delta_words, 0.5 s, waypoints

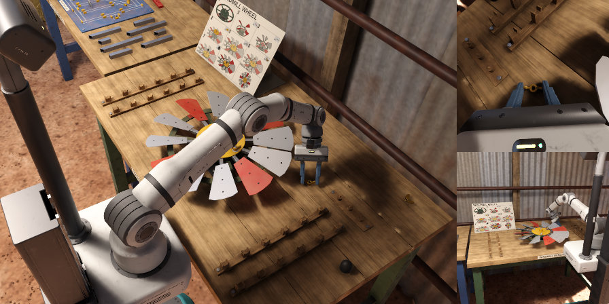R 308 1184 979, 1 82 -57, -99 10 12, 39. Base. Camera 1202, 2 73 68, 100 -2 0

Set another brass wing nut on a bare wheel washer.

R right 1 up 27 away 5 tipaway 0 close 10 B500500500
